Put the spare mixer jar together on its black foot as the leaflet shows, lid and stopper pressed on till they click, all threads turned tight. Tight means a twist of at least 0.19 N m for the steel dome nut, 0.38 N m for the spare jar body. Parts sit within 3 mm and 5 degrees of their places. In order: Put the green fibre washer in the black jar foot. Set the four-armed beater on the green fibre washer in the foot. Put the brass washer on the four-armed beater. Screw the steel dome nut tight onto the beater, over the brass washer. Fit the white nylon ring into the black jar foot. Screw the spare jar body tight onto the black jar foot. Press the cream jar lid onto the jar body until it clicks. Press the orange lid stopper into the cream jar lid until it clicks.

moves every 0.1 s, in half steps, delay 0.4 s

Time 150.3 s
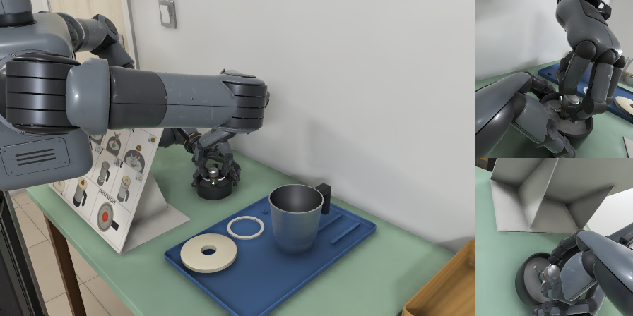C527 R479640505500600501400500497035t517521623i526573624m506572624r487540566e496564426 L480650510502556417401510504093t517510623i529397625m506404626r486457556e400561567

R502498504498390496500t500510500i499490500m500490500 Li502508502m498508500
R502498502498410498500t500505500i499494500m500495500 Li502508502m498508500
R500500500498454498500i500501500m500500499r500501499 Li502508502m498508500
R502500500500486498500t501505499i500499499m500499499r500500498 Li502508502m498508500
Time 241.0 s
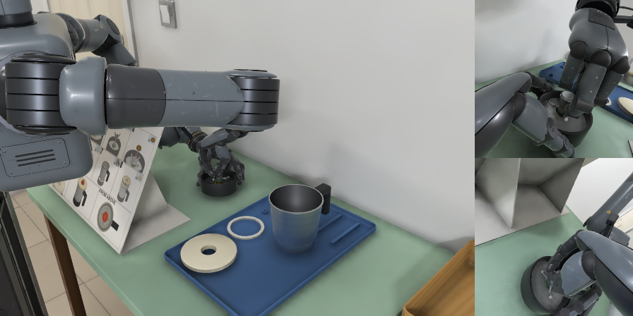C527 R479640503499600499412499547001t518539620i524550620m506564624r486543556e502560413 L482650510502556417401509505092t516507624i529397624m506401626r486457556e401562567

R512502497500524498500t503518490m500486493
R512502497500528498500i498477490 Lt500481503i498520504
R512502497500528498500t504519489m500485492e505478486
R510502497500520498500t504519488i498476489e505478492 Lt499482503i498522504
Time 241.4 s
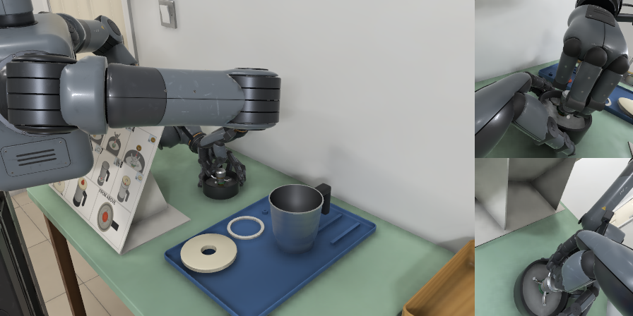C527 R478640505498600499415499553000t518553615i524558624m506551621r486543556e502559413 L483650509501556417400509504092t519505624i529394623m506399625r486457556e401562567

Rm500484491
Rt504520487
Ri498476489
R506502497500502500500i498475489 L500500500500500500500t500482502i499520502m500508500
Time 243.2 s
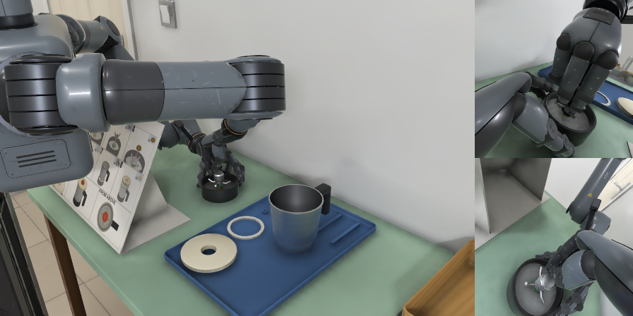C527 R479640505499600500430499572000t518553617i524557626m506546621r486543556e504554409 L482650509502556417400509504092t517507624i529396624m506401625r486457556e401563567

Lr500500504
Rm500488492
Rm500492495 Li500501500r500500502
Rt505523486i498474488m500493496
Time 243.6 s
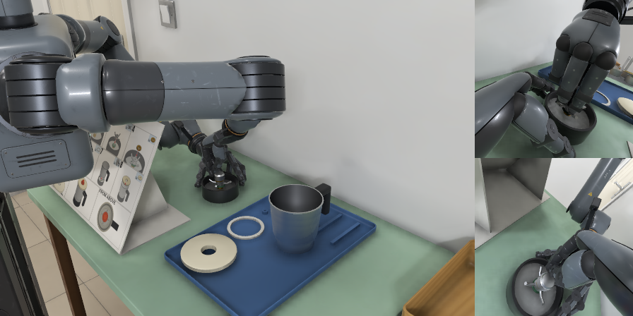C527 R480640504499600500430500572000t518553618i524557626m506545621r486543556e504554409 L482650509502556417400509504096t517512622i529392623m506394625r487460563e401563567

Rt503517490i498477490m500496498
Rt503516492i498478491m500497499
Rt502512494i498480492m500499500
Rt501506498i499484494m500502502
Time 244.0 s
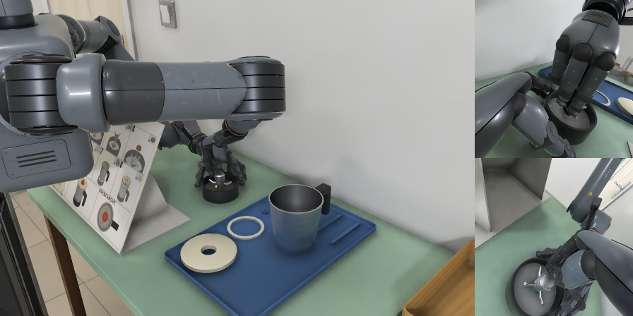C527 R480641504499600500430500572000t518553618i524557626m506541618r486543556e504554409 L482650509502556417400509504096t517513622i529394623m506393625r487460566e401563567

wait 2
Rt502509495i499482493m500500501
Rt502513493i498480492m500498499
Rt503517491i498478491m500496498
Rt502514493i498480492m500498499
Rt501507497i499484494m500501501
Rm500502501
Rt502509496i499482493m500501500
Rt502513493i498480492m500498499
Rt503517491i498478491m500496498
Rt504521488i498476489m500495497
Rt503518490i498477490m500496497
Rt502511495i498481493m500499500r500500499
Rt501506497i499484494m500502501
hold
Rr500500501
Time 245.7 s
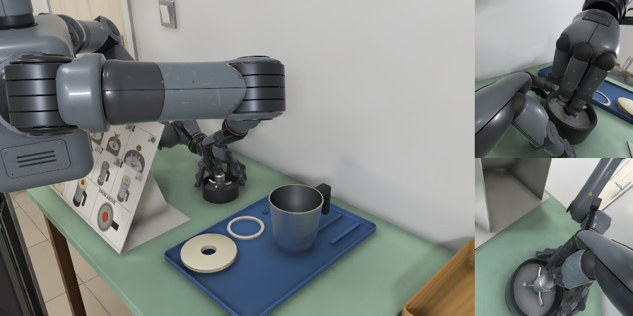C527 R480640505499600500430500572000t518552619i524557626m506541619r486543556e504554409 L482650509502556417400509504096t517513622i529394623m506393625r487460567e401563567

Rt502510496i499482493m500500501
Rt502514493i498480492m500498499
Rt503518490i498478490m500497498
Rt504521487i498476489m500495496
Rt504520488m500495497
R500496500t503514493i498480492m500498500r500500499
R498488502t502509496i498482494m500500501
R498478502t502507497i499483494m500501501
R500472500i499483493m500502501r500500501
R500476500500494500500t501505498i499489496m500504502
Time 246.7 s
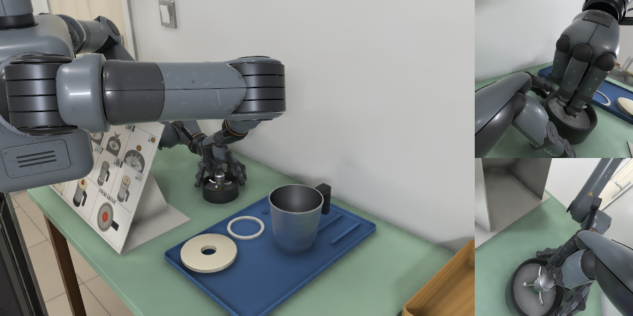C527 R480641504499600500430500572000t517552619i524556626m506540618r486543556e504554409 L482650509502556417400509504096t517513622i529394623m506393625r487460567e401563567

R500488500500480500500t500492502i500498498m500515505r500498505
R500496500500468500500t499475504i501512500m500528506r500500506
R500498500500460500500t499469504i502516498m500531505r500498508
R500498500500458500500t498472503r500498507e491516529
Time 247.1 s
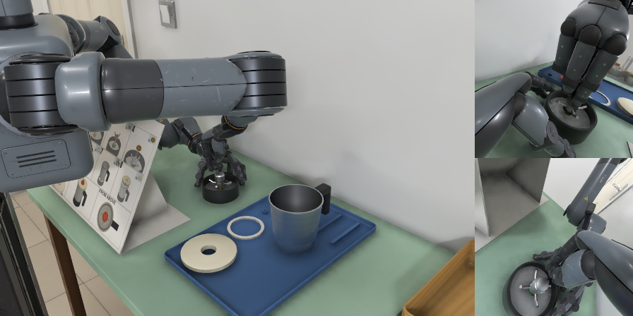C527 R480636505499600500430500572000t518551620i524557626m506540619r486543556e504552408 L482650509502556417400509504096t517513622i529394623m506393625r487460567e401563567

R500498498500458500500i501508499m500510500r500499504
R500496498498456500500r500500502
R500498498498456500500
R500498498500458500500
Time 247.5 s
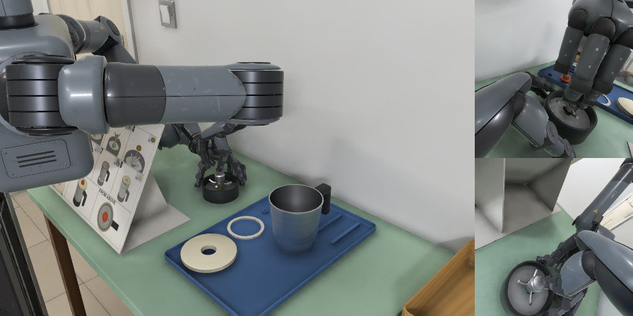C527 R480635505499600500414499551025t517527623i526569625m506568624r487541564e503556411 L483650509502556417400509504096t517513622i529394623m506393625r487460567e401563567

R502498498500458500500
R502498498498458500500e480502540
R500498498498458500500
R502500496500458498500
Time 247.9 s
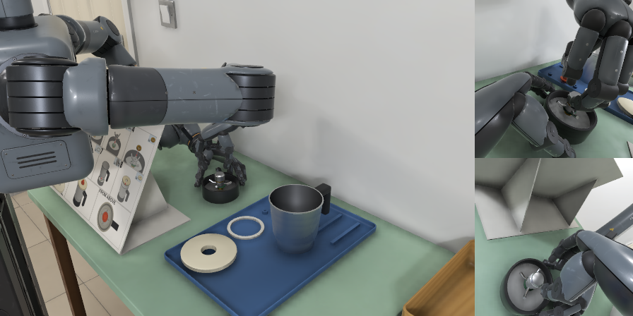C527 R480634504499600500402499520039t517518623i526574625m506574624r487540567e501559418 L482650509502556417400509504096t517513622i529394623m506393625r487460567e401563567

R502500496500458498500
R502498496500456500500e481494536
R502498496498456500500
R502498498498458498500
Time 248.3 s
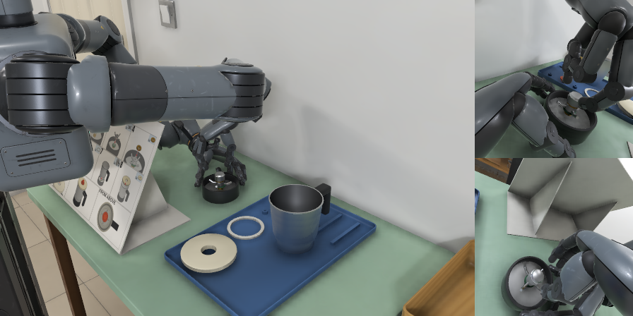C527 R480634504499600500401499488039t517518623i526574625m506574624r487540567e497560426 L482650509502556417401509504096t517513622i529394623m506393625r487460567e401562567

R502498498500458498500
R503498494500458500500
R503498494500458500500
R503500494500458500500e486492519
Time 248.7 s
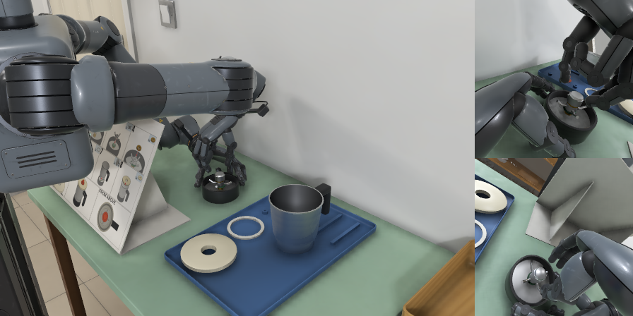C527 R481634503499600500410499456039t517518623i526574625m506574624r487540567e492560434 L482650509502556417400509504096t517513622i529394623m506393625r487460567e401563567

R503500494500458498500
R502498496500458498500
R503498494498458500500
R503500494498462500500
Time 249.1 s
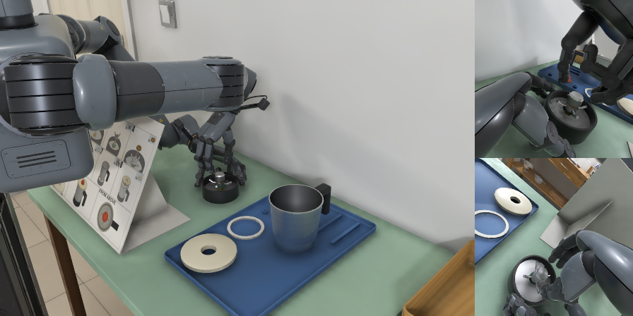C527 R481633502499600500426500433039t517518623i526574625m506574624r487540567e489560439 L482650509502556417400509504096t517513622i529394623m506393625r487460567e401563567

R502500496500468500500
R502500498500478500500
hold
R500500498
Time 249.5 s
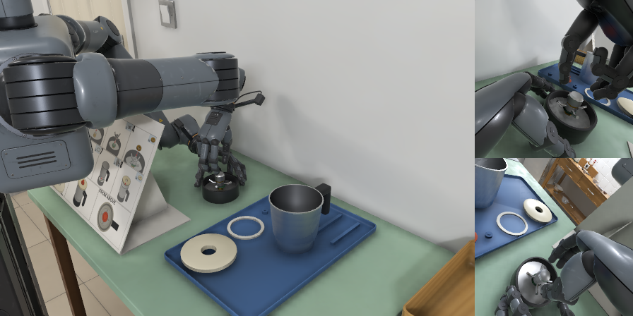C527 R482633501500600500452500412039t517518623i526574625m506574624r487540567e486559442 L482650509502556417400509504096t517513622i529394623m506393625r487460567e401563567

Re500492500
hold
hold
hold
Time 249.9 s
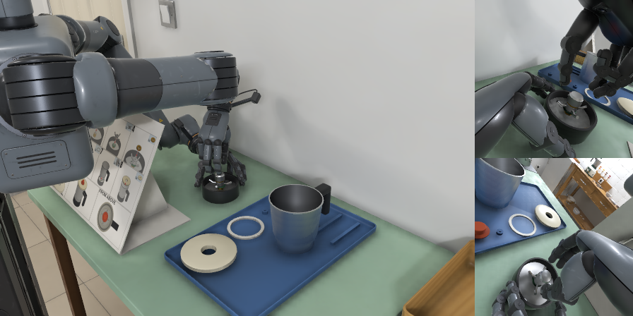C527 R482633500499600500467500406039t517518623i526574625m506574624r487540567e486559442 L482650509502556417400509504096t517513622i529394623m506393625r487460567e401563567

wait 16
Rt500501500i500499500
R500502500m500499500
R502504500t500501500
R502506498t500501500
R500510498
R500512500
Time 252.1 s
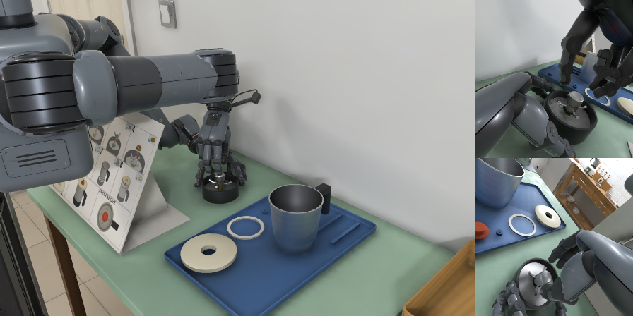C527 R483633500500600500467500406039t517518623i526574625m506574624r487540567e486558442 L482650509502556417400509504096t517513622i529394623m506393625r487460567e401563567

R500510500
R500510500
R500510500
R500510500
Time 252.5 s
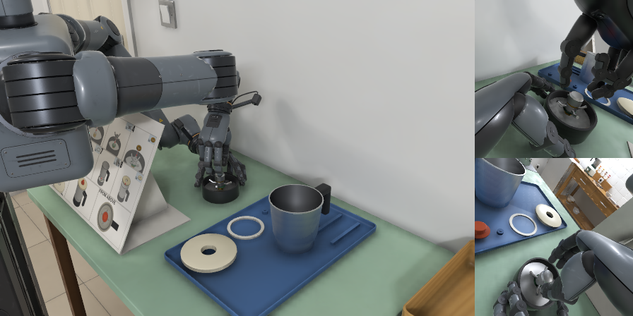C527 R483635500500600500467500406037t517519623i526573625m506574624r487540567e485559443 L482650509502556417400509504096t517513622i529394623m506393625r487460567e401563567

R500512498
R500512498
R500510500
R500508500
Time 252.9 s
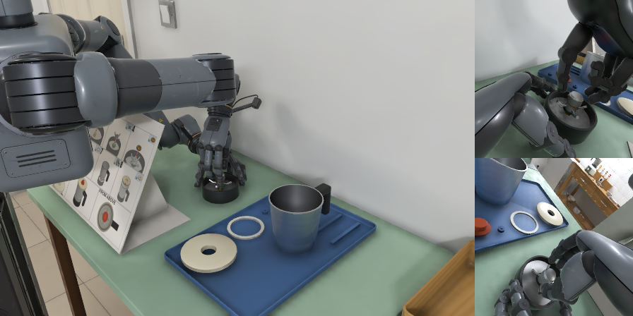C527 R483637500500600500467500406037t517520623i526573625m506574624r487540567e485560443 L482650509502556417400509504096t517513622i529394623m506393625r487460567e401563567

hold
hold
hold
Ri500499500
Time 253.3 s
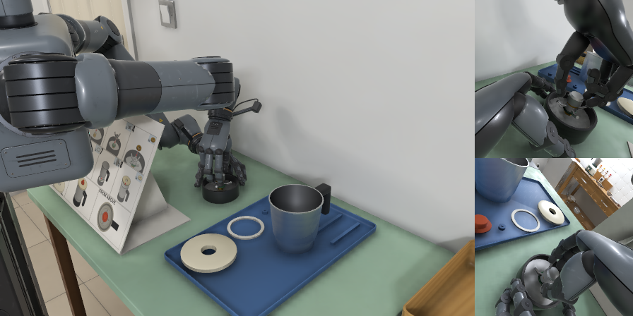C527 R483640500499600500467500406037t517520623i526573625m506574624r487540567e484562443 L482650509502556417400509504096t517513622i529394623m506393625r487460567e401563567

Rt500506500i499494500m500494500
Rt500511500i499488500m500489500
Rt500511500i499489500m500488500
R500500500t500506500i499494500m500495500
Rt500502499i500498499m500499499
Rt501509497i500495498m500496497r500500498
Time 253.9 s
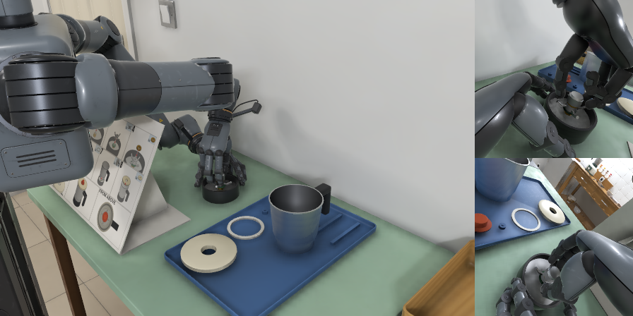C527 R483640500500600500467500406034t517521623i526572625m506572624r487540567e484562443 L482650509502556417400509504096t517513622i529394623m506393625r487460567e401563567

Rt502516495i499492497m500492496r500500497
Rt502517495i499491497
Ri499490497m500491497r500500497
Rr500500497
Rr500500497
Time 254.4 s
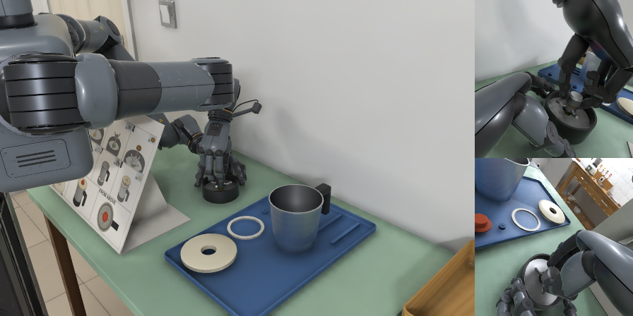C527 R483640500500600500467500406020t517528623i525564625m506565624r487540566e484562443 L482650509502556417400509504096t517513622i529394623m506393625r487460567e401563567

Ri499492498r500500497
hold
Rt501517495r500501497
hold
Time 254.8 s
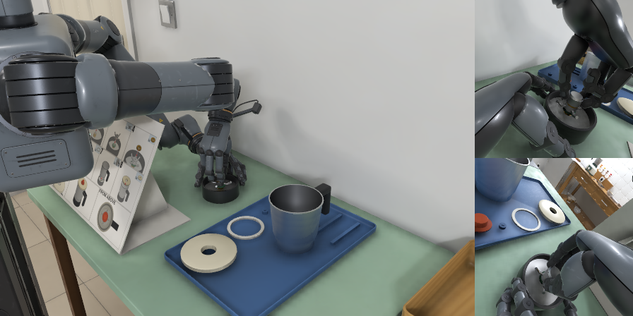C527 R483640500500600500467500406018t517529623i525562624m506565624r487541562e484562443 L482650509502556417400509504096t517513622i529394623m506393625r487460567e401563567

hold
Rr500501499
R496498502
R494498501
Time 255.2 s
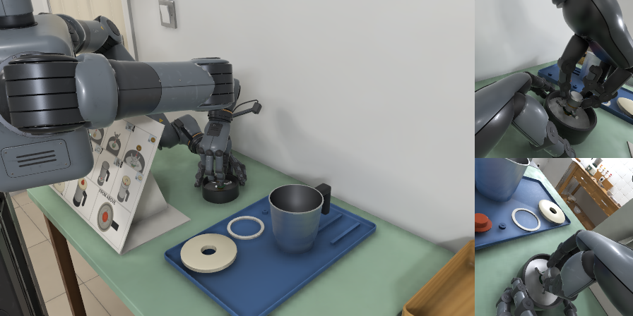C527 R483640500500600500467500406018t517529623i525562625m506565624r487541560e484562443 L482650509502556417400509504096t517513622i529394623m506393625r487460567e401563567

R494498503
R493496505
R493496507
R495498508
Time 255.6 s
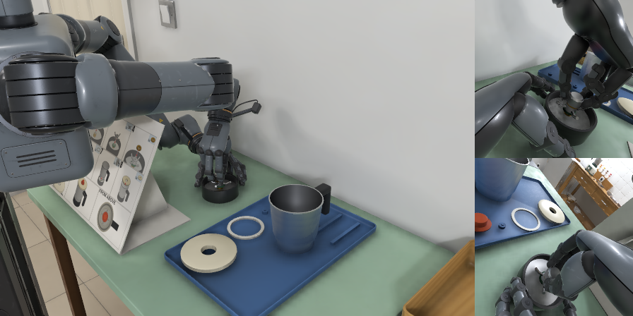C527 R482640500500600500467500406018t516529623i525562625m506565624r487542557e484562444 L483650509502556417400509504096t517513622i529394623m506393625r487460567e401563567

R499498508
R499498508
R501498508
R501500508
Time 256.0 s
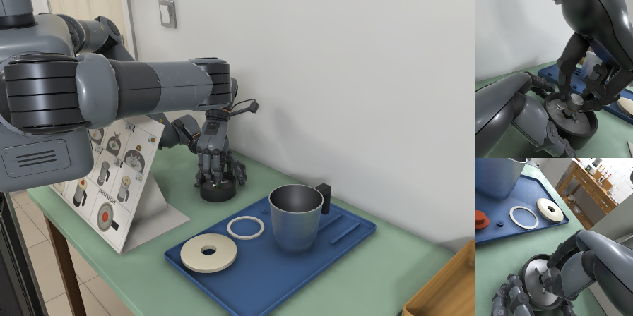C527 R481640502499600500467500406018t516529623i525562625m506565624r487542557e483562445 L482650509502556417400509504096t517513622i529394623m506393625r487460567e401563567

R499500508
R499500506
R500500504
R500502504
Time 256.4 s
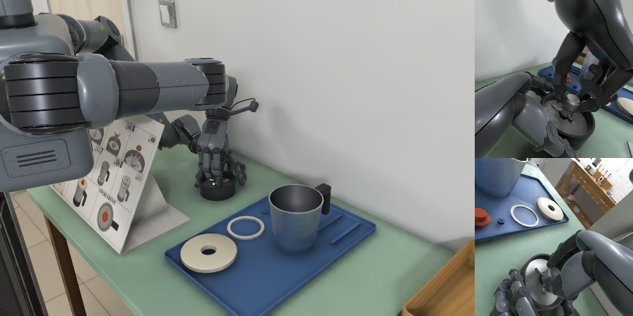C527 R481640504500600500467500406018t516529623i525562625m506565624r487542557e480563446 L482650509502556417400509504096t517513622i529394623m506393625r487460567e401563567

R500502504
hold
hold
hold
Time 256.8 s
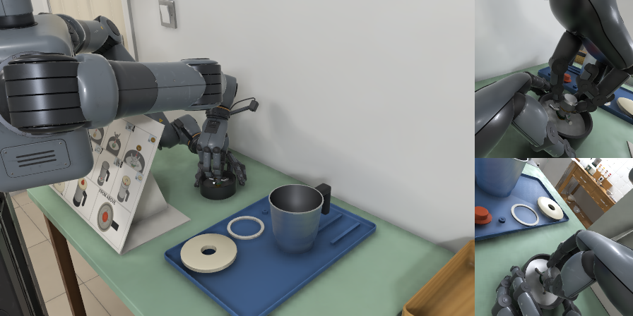C527 R481640505500600500467499406018t516529623i525562625m506565624r487542557e478563448 L482650509502556417400509504096t517513621i529394623m506393625r487460567e401563567

Lt501499500
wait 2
Lt501499500
Rt504525491i499487495m500486494 Lt501498500
Rt506536483i498481492m500481491 Lt501496500
Rt506537483m500480491 Lt501494501
Rt506537483i498481493m500479491
R498502500i498481492 Lt500496502
Rm500479490 Lt500496502
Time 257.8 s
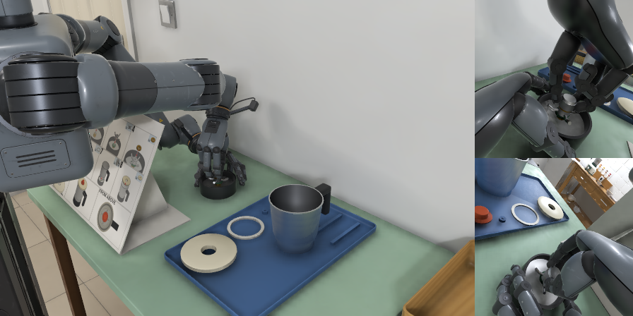C527 R481641505500600500467500406017t516529623i525562625m506565624r487542557e478563448 L482650509502556417401509504096t517513621i529394623m506393625r487460567e401563567

hold
hold
Lt501496500
Lt500495502i500501501m500501500
Lt500492503i499510502m500506500
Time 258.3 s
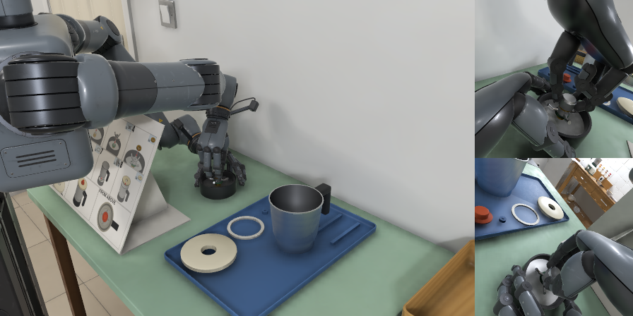C527 R481641505500600500467500406016t517530623i525561624m506564624r487542557e478563448 L482650509502556417401509504096t517512621i529394623m506393625r487460567e401563567

Lt500493502m500512500
Lt500493502i500503501m500499500
Lt500484504i500503502m500500501r500500499
Lt501476504i500508502m500503501r500500497
Lt501471504i499513503m500509501
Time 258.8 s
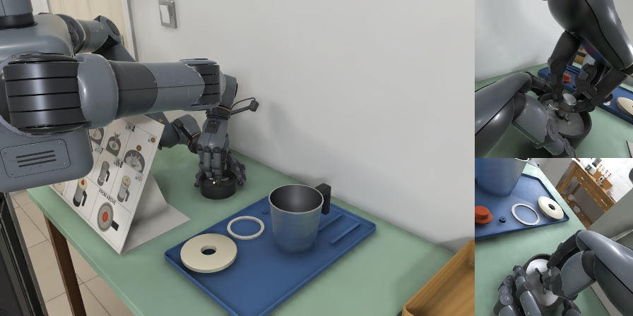C527 R481641505500600500467500406016t517530623i525561624m506564624r487542557e478563448 L482650509501556417400509504096t517512622i529398624m506397625r487460567e401562567

Lr500500497
Lr500500497
Lt502474503i499514503r500500497
Lr500500497
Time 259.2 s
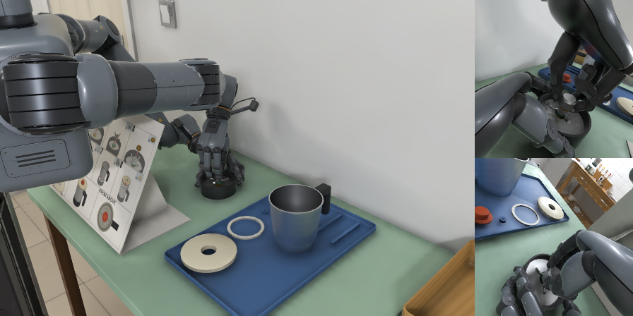C527 R481641505500600500467500406016t518530623i525561624m506564624r487542557e478563448 L482650509502556417400509504094t516509623i529397624m506400625r487460565e401562567

Rt504537482i499482493r500501499
Lr500499497
hold
R498502502502508500500
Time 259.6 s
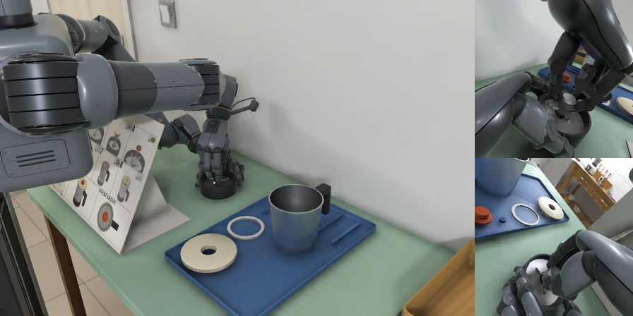C527 R481641505500600500467500406016t518530623i525561624m506564624r487542557e478563448 L482650509501556417400509504093t516509623i529397624m506401626r487460561e401562567

R498502500502522500500 Lr500499498
R496502500500530500500
R496502502500532500500e507498495
R496502502500532500500
R496502502500534500500
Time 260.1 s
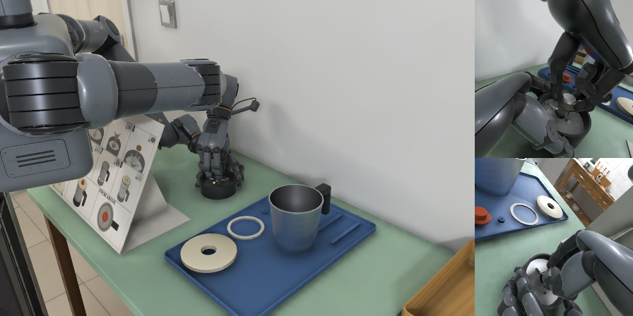C527 R481641505500600500465500406016t517530623i525561624m506564624r486543556e478564448 L482650509502556417400509504093t516509623i529397624m506401626r487459558e401562567

R496502502502528502500
R494502501502520502500 Lt504474504r500499500
R494502501502514500500
R494502503500512500500t512537483i499485494m500477489
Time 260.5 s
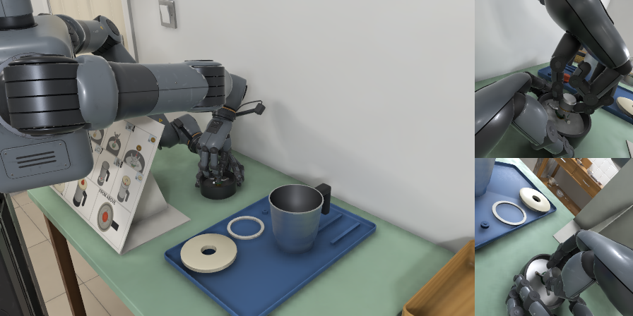C527 R482641505501600499442500418016t513530622i525560624m506566625r486543556e480564447 L482650509501556417401509505093t516509623i529398624m506401626r486458556e401562567

R494502503500512502500
R494502503502512502500t514537483
R494502503502512500500
R500500500500498500500 L500500500500500500500
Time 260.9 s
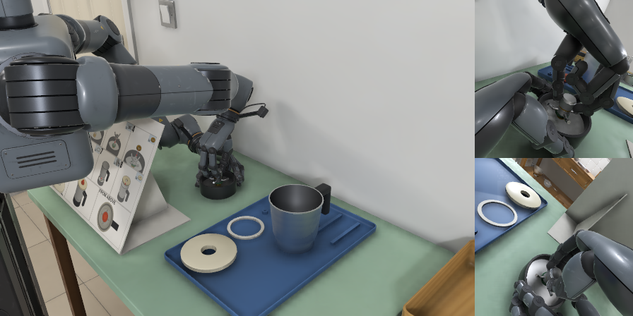C527 R482641504501600500432500427015t510530622i525559624m506566625r486543556e483564444 L482650509501556417401509505094t516510623i529398624m506401626r486457556e401562567

hold
Rt503535483i499487495m500474488
Rt498520490i499485494m500483493
Ri498482492m500486494
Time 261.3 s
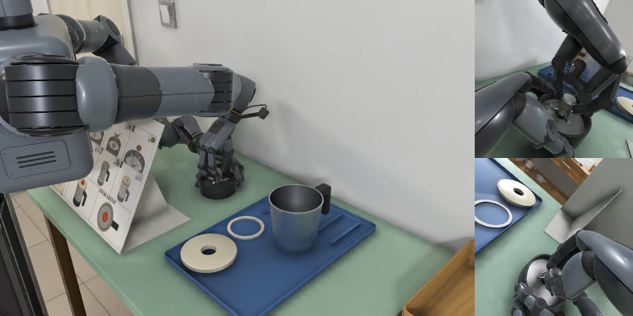C527 R482641504500600500427500432013t518532623i524557623m506566625r486543556e484564443 L482650509501556417401509505093t516509623i529398624m506401626r486457556e401562567

Rt499517490i498479491m500486493 L502500500
Rt499518490m500485493
Ri498478491m500485493 Lt504477503i498516504m499508501
Ri498477491
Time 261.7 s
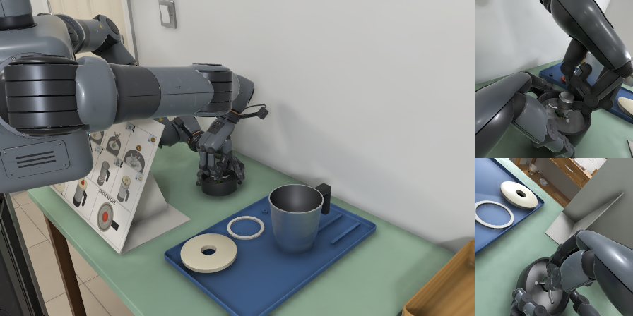C527 R481641504500600499429499429000t523551617i524558624m506555622r486543556e484564443 L482650511501556417401509505093t517507623i529395624m506400625r486457556e401562567

Rt501519489m500485492
Rt502520488i498476490m500485492
Rm500485491 Lt503484503i499512503m499506500
Rt502520488i498474489 Lt501496501i500504501m500502500
